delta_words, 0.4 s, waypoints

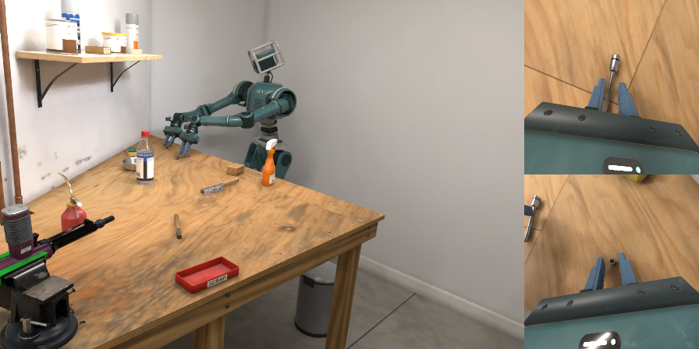R -542 608 2582, -20 71 -67, -96 0 29, 25. L -409 604 2372, -27 85 -45, -85 0 52, 23. Base. Camera 636, 2 28 96, 100 -8 0

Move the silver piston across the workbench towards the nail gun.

R left 1 down 10 near 7 tipaway 0 L left 4 down 13 near 7 tipaway 0 B500500500
